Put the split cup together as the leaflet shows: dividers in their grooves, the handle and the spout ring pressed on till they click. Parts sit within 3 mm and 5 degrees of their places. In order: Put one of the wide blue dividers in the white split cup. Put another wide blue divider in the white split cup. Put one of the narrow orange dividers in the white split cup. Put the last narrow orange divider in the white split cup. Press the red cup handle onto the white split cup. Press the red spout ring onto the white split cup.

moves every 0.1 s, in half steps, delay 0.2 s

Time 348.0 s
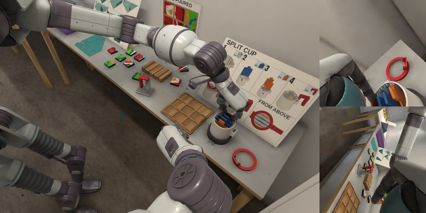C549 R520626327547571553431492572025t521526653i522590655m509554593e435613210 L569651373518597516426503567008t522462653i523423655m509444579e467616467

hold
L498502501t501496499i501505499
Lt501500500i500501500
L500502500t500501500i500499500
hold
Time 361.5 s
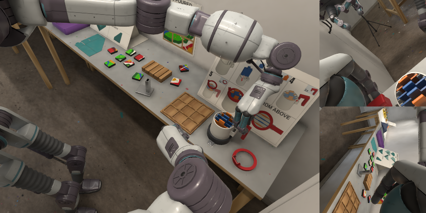C549 R520626327547571553431492572025t521526653i522590655m509555593e435613210 L578645355514598487572499569013t521458653i534425654m509424654e494577425

L501530502
L498522501
L497514499
L498516501
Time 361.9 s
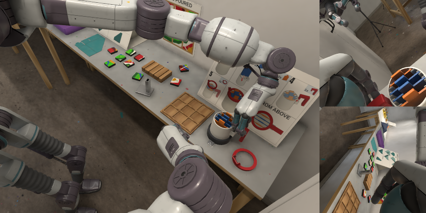C549 R521626327547571553431492572025t521526653i522590655m509555593e435613210 L578652357512598483571504571013t521458653i534425654m509424654e494581424

L500518500
L500514500
hold
hold
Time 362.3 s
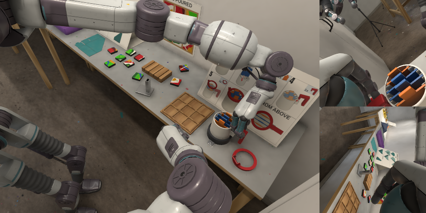C549 R520626327547571553431492572025t521526653i522590655m509555593e435613210 L578655357512598483571503570013t521459653i534425654m509424654e493583423

hold
hold
hold
L500508500
